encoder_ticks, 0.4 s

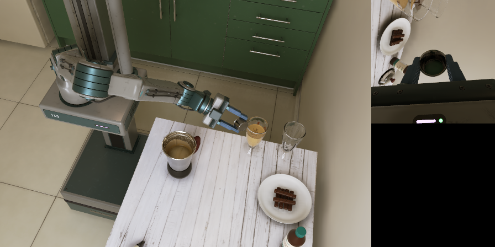R joints -41 55 59 119 17 -51 4, 108 646 251, 8 94 -34, -51 33 80, 45. Torso joints 546. Camera 862 646 1259, -57 -15 -81, -26 97 0
1586,2671,2724,3399,2246,1463,2090,45,546

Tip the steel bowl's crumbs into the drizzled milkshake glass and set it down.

1832,2715,2842,3489,2260,1511,2266,35,547
